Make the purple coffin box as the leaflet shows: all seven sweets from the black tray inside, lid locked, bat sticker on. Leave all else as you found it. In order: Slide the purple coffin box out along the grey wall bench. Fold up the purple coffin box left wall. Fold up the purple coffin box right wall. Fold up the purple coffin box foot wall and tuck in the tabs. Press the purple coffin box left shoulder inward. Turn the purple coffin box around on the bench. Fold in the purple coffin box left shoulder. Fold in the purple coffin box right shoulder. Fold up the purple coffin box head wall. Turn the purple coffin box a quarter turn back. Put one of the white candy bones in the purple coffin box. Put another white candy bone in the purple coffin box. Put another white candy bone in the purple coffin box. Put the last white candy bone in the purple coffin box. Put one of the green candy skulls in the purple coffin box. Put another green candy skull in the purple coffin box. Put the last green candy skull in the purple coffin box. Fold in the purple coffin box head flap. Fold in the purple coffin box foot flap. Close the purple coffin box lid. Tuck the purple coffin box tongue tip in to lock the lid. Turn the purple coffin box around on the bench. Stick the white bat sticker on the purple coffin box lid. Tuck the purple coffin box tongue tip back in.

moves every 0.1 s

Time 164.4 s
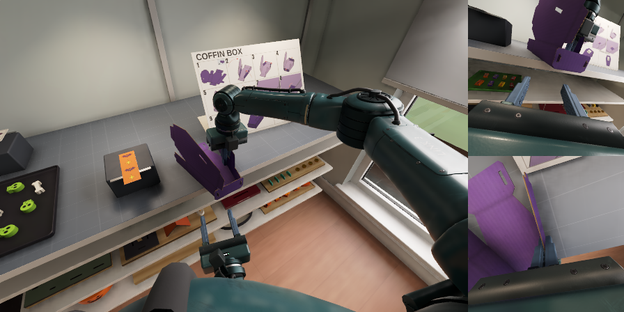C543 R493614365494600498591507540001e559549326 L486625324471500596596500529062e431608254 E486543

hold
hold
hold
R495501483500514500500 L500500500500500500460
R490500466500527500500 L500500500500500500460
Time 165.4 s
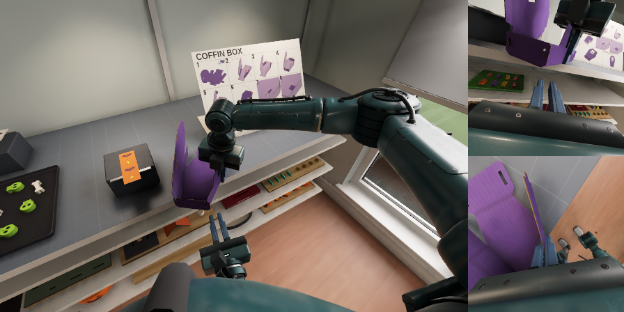C543 R491614347494600503593506464001e565548325 L486625324469500595595500531007e432609253 E486543

R501499488500536501500
R501500494500536500500
R500500501500536500500
R496500502500536500500
R492500500500536500500e490500501
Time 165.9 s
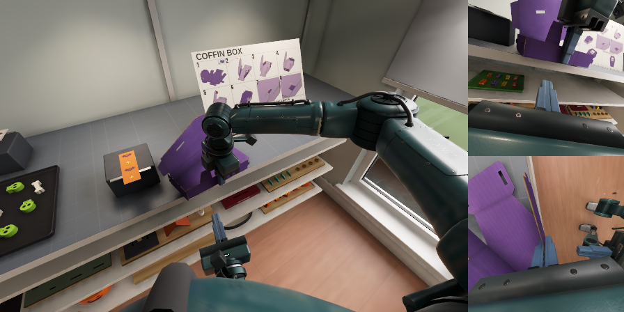C543 R490614345496600505557506418001e565550325 L486625324469500595595500531000e432609253 E486543

R489500495500535500500e485499502
R487500493501535500500 L500501500
R484500493501536500500
R483500494500536500500
R483500496500536500500
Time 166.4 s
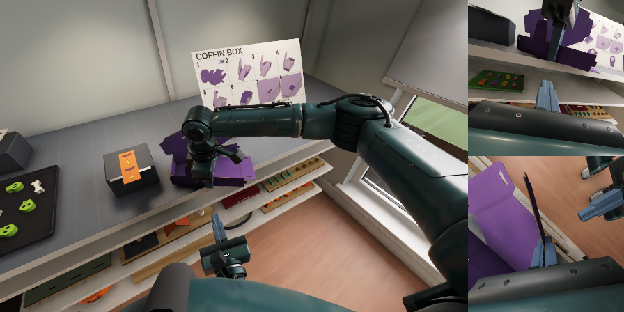C543 R482614342501600506488506401001e556551326 L486625324469500595595500531000e432609253 E486543

R483500498501535500500
R483500501501535500500e479502498
R483500503500536500500e478499498
R482500508500536500500 L500500500
R481500514501535500500 L500498500
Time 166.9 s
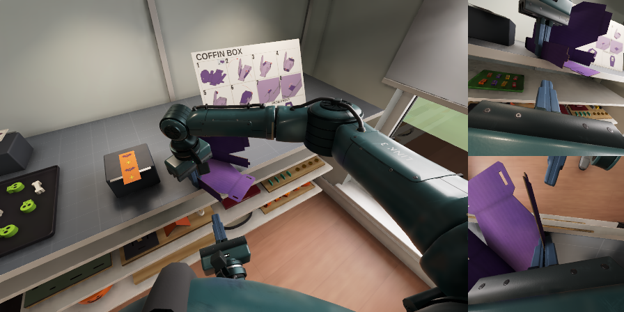C543 R473614344505600504429507430001e544552324 L486625324469500595595500531000e432609253 E486543

R480500519501535500500 L502487499
R478501522501535500500 L505476498
R476502522501535501500 L507470500e500495509
R476502519501533501500 L506470504
R485501511501521500500 L506471509
